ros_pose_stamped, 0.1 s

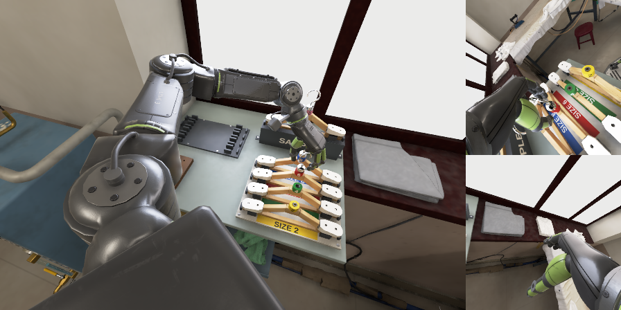R 578 -113 399, 0 0 -100, 100 0 0, 96, tips 15 -12 123, 21 106 124, 4 106 125, -13 107 122, -28 104 102. L 493 276 143, -1 1 -100, -34 94 1, 40, tips 15 -20 125, 23 -74 126, 6 -75 125, -10 -40 66, -21 -39 60. Base. Head 54 48. Camera 71 66 638, 39 54 -74, 81 -59 0
right_pose: {position: {x: 0.5782, y: -0.1126, z: 0.3987}, orientation: {x: -0.707, y: -0.707, z: 0.002, w: 0.000}}
right_gripper: {position: 0.0960}
right_thumb: {thumb_x: 0.0149, thumb_y: -0.0120, thumb_z: 0.1231}
right_index: {index_x: 0.0211, index_y: 0.1056, index_z: 0.1242}
right_middle: {middle_x: 0.0039, middle_y: 0.1063, middle_z: 0.1253}
right_ring: {ring_x: -0.0125, ring_y: 0.1067, ring_z: 0.1216}
right_little: {little_x: -0.0282, little_y: 0.1044, little_z: 0.1022}
left_pose: {position: {x: 0.4927, y: 0.2763, z: 0.1431}, orientation: {x: 0.172, y: -0.985, z: -0.005, w: 0.004}}
left_gripper: {position: 0.0398}
left_thumb: {thumb_x: 0.0150, thumb_y: -0.0195, thumb_z: 0.1246}
left_index: {index_x: 0.0233, index_y: -0.0739, index_z: 0.1258}
left_middle: {middle_x: 0.0063, middle_y: -0.0747, middle_z: 0.1254}
left_ring: {ring_x: -0.0100, ring_y: -0.0403, ring_z: 0.0663}
left_little: {little_x: -0.0210, little_y: -0.0388, little_z: 0.0596}
base: {forward: 0.0000, left: 0.0000, turn_left: 0.000}
head: {pan: 0.944, tilt: 0.834}

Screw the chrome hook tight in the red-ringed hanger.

right_pose: {position: {x: 0.5781, y: -0.1126, z: 0.3997}, orientation: {x: -0.707, y: -0.707, z: 0.001, w: 0.000}}
left_pose: {position: {x: 0.4902, y: 0.2760, z: 0.1439}, orientation: {x: 0.320, y: -0.948, z: -0.001, w: 0.002}}
left_thumb: {thumb_x: 0.0149, thumb_y: -0.0196, thumb_z: 0.1246}
left_middle: {middle_x: 0.0063, middle_y: -0.0746, middle_z: 0.1254}
left_ring: {ring_x: -0.0100, ring_y: -0.0406, ring_z: 0.0662}
left_little: {little_x: -0.0207, little_y: -0.0387, little_z: 0.0596}
